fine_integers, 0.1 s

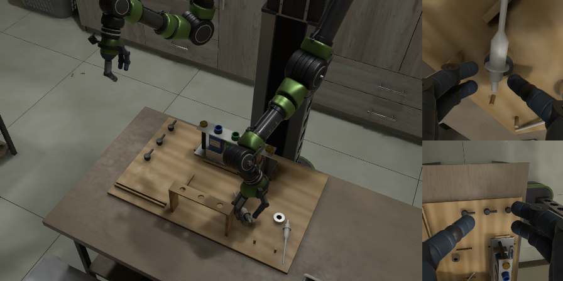R 477 -410 322, -14 -1 -99, -99 -8 14, 39, tips 0 -28 145, 12 28 147, -12 28 146. L 626 151 58, 29 1 -96, -66 72 -20, 32, tips 0 25 145, 12 -24 147, -12 -24 146. Base. Camera 1427 415 1298, -61 -31 -73, -46 89 1
47741,-41047,32235,22329,-20600,-1406,3926,0,-2832,14498,1151,2832,14697,-1152,2776,14610,62587,15093,5785,-10695,26483,-1442,3163,0,2502,14529,1152,-2378,14660,-1152,-2362,14613,0,0,0

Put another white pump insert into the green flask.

47718,-41069,32231,22326,-20600,-1403,3965,0,-2857,14503,1152,2822,14703,-1152,2785,14603,62577,15102,4987,-10689,26474,-1454,3200,0,2558,14500,1151,-2350,14653,-1151,-2389,14621,12,-3,1
